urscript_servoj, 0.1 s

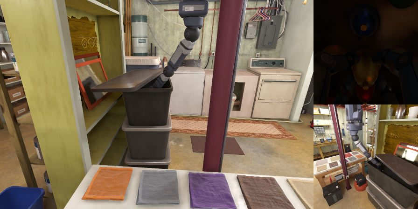R joints -59 29 24 0 -53 135, 200 334 -2, 0 0 -100, 24 -97 0, 35, tips 0 -23 147, 24 0 146, 0 28 146, -27 0 146. Torso joints 667. Base. Camera -1301 -27 677, 92 19 -35, 21 -98 0
servoj([-1.0309, 0.5107, 0.4186, -0.0018, -0.9257, 2.3581])
rq_move(195)
set_thumb([0.000, -0.023, 0.147])
set_index([0.024, 0.000, 0.146])
set_middle([0.000, 0.028, 0.146])
set_ring([-0.027, 0.000, 0.146])
set_torso([0.667])
set_base([0.000, 0.000, 0.0000])

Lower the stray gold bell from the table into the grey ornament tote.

servoj([-1.0310, 0.5170, 0.4033, -0.0016, -0.9170, 2.3581])
rq_move(220)
set_thumb([-0.001, -0.007, 0.139])
set_index([0.003, 0.000, 0.136])
set_middle([-0.001, 0.004, 0.135])
set_ring([-0.004, 0.000, 0.134])
set_base([0.000, 0.000, 0.0001])
